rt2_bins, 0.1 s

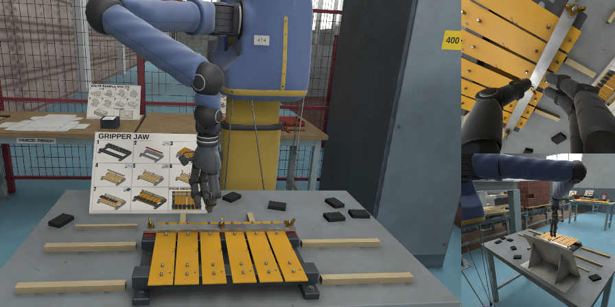R 738 -341 153, 0 0 -100, -94 -34 0, 24, tips 0 -24 176, 15 22 178, -15 23 178. Base. Camera 1698 -451 607, -94 17 -30, 17 98 5

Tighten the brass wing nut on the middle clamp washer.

0 129 132 127 128 128 143 215 128 128 128 128 128 128 128 128 128 128 128 128
